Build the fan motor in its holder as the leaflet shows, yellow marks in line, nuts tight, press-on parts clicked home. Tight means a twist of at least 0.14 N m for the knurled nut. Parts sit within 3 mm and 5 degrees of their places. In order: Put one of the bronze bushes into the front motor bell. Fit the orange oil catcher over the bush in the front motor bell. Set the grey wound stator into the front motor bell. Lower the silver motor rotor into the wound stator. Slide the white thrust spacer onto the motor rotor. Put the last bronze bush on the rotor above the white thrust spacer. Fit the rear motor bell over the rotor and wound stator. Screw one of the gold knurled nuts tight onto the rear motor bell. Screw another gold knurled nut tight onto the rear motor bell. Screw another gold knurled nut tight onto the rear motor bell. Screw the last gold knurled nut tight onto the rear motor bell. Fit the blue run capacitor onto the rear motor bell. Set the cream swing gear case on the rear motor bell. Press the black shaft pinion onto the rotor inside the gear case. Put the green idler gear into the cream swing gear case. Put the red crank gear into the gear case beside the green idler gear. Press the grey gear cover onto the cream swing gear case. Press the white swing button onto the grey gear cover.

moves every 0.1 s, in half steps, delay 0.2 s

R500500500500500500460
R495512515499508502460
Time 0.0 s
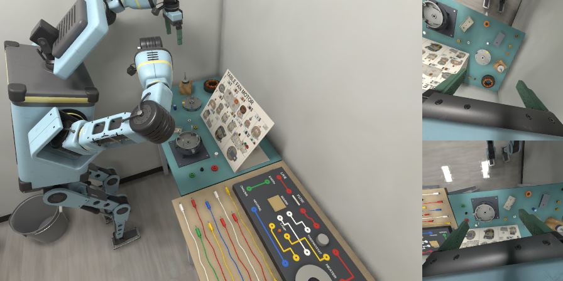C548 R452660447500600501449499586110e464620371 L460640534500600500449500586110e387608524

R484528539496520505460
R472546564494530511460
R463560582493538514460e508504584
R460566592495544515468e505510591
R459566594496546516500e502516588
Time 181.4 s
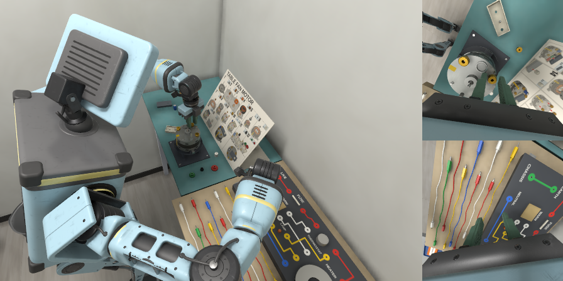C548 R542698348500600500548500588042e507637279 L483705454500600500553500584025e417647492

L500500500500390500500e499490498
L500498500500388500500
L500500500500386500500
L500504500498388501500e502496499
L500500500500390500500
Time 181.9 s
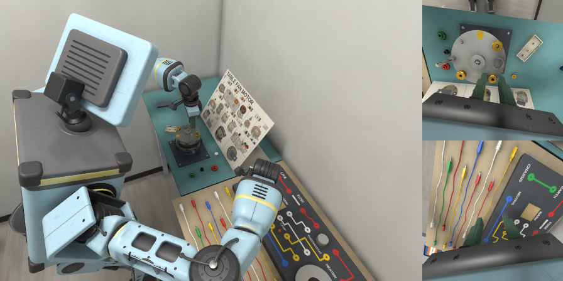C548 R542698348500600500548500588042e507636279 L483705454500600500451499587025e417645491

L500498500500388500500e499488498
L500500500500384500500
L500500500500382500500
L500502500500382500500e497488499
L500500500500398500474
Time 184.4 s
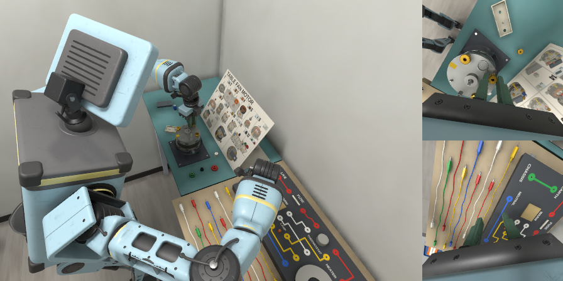C548 R542698348500600500548500588042e507636279 L483705454500600500579500561018e417647492

L500500500500612500500
L500500500500614500500
L501500502500614500500
L501500502500612500500e497500502
L501500502500610500500
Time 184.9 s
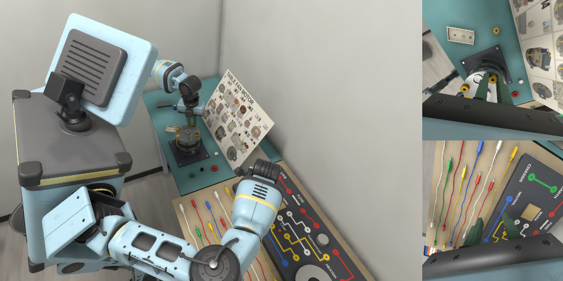C548 R542698348500600500548500588042e507636279 L483705454499600500591501459018e417649492

L501500502500610500500
L501500502499612498500e497502502
L501500502499612498500
L501500502502598499500
L501500502500556500500
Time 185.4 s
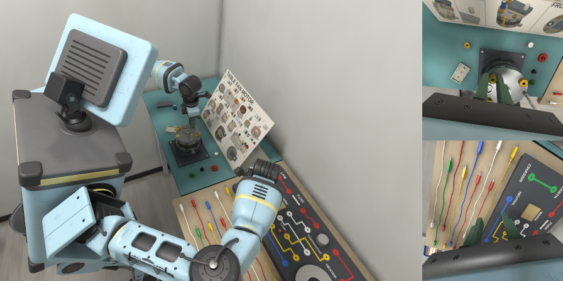C548 R542698348500600500548500588042e507636279 L483705454499600500509500400018e417649492

hold
hold
L500500500500500500510
L500500500500500500508
L500500500500498500500
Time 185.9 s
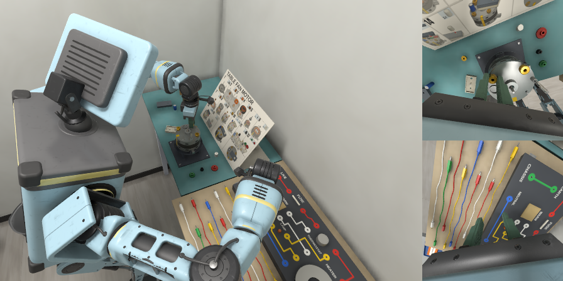C548 R542698348500600500548500588042e507636279 L483705454499600500484500401024e417650492

L500500500500466500500
L500500500500420500500e498492501
L500500500500394500500
L500500500500388500500
L500500500500388500500e502496499
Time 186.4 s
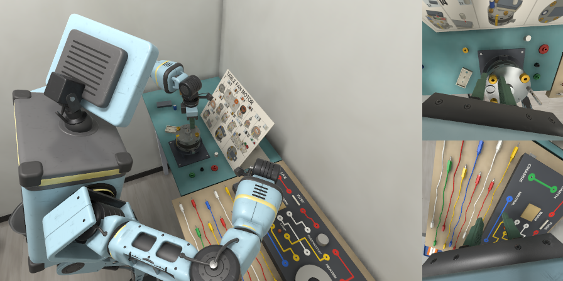C548 R542698348500600500548500588042e507636279 L483705454499600500533500406026e417649492

L500500500500388500500
L500500500500388500500e502494499
L500500500500388500500
L500500500500388500500e497490499
L500500500500388500500
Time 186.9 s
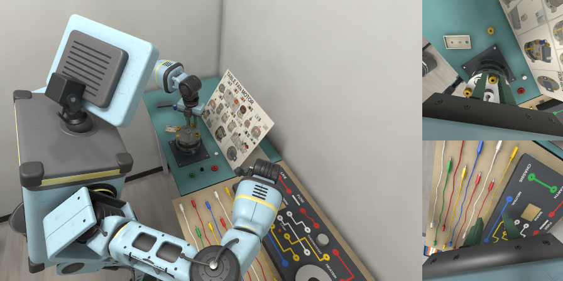C548 R542698348500600500548500588042e507637279 L483705454500600500599500484026e417648492

L500500500500388500500
L499504498498388501500e498496501
L502498499500386500500
L500498500500388500500
L500500500500390500500e502496499
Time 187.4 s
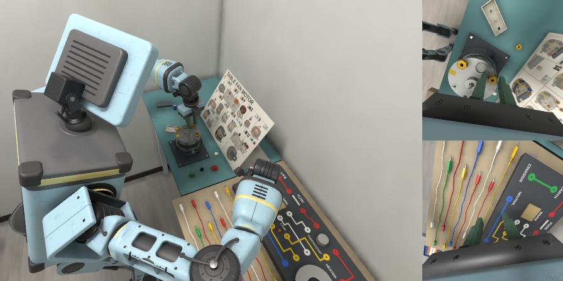C548 R542698348500600500548500588042e507636279 L483705454500600500561500579026e417646492

L500500500498390501500
L500500500500388500500e497488499
L500500500500388500500
L500500500500390500500
L500502500500388500500e502496499
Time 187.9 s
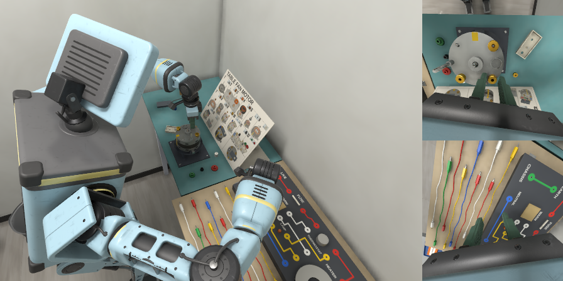C548 R542698348500600500548500588042e507636279 L483705454500600501461499592026e417645491

L500500500500388500500
L499498498500388500500e497488499
L500498500499388498500
L500500500499386498500
L500502500498384501474e499490498
